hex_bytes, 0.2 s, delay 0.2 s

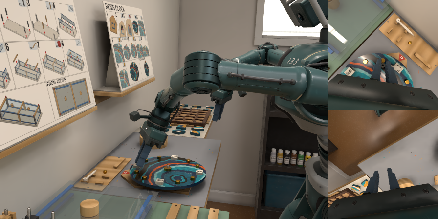R 222 342 1374, -16 98 10, -51 0 -86, 24. L -68 408 1038, -39 92 -11, -27 0 96, 13. Base. Camera 482, 1 22 97, 100 -2 0

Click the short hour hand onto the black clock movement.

800800800800800800C7570778B755980804483FEE800800800
